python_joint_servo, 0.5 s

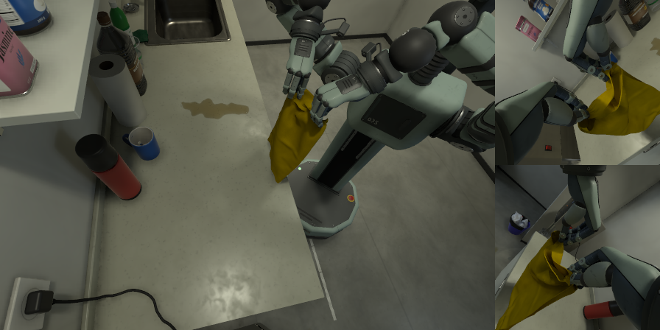R joints 171 61 71 114 82 -30 -51, 380 -255 342, 16 6 -98, 92 36 17, 0, tips 12 34 106, 23 41 105, 2 45 107, -10 38 102. L joints 143 -6 95 70 69 -18 -38, 414 -181 342, 12 -9 -99, -73 67 -15, 0, tips 14 -33 105, 18 -43 106, 3 -38 105, -11 -38 102. Torso joints 696. Camera 822 -136 755, -44 -22 -87, -55 83 7
right.servo_j([2.982, 1.067, 1.243, 1.985, 1.438, -0.522, -0.892])
right.gripper.move(0.000)
right.move_thumb(0.012, 0.034, 0.106)
right.move_index(0.023, 0.041, 0.105)
right.move_middle(0.002, 0.045, 0.107)
right.move_ring(-0.010, 0.038, 0.102)
left.servo_j([2.503, -0.112, 1.663, 1.229, 1.208, -0.319, -0.666])
left.gripper.move(0.000)
left.move_thumb(0.014, -0.033, 0.105)
left.move_index(0.018, -0.043, 0.106)
left.move_middle(0.003, -0.038, 0.105)
left.move_ring(-0.011, -0.038, 0.102)
torso.move(0.696)

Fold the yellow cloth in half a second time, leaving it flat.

right.servo_j([2.985, 1.077, 1.316, 2.134, 1.421, -0.515, -0.719])
right.move_thumb(0.015, 0.056, 0.097)
right.move_index(0.017, 0.031, 0.101)
right.move_middle(0.004, 0.037, 0.103)
left.servo_j([2.506, -0.003, 1.685, 1.397, 1.210, -0.331, -0.610])
left.move_thumb(0.015, -0.052, 0.097)
left.move_index(0.016, -0.032, 0.101)
left.move_middle(0.004, -0.033, 0.102)
torso.move(0.695)
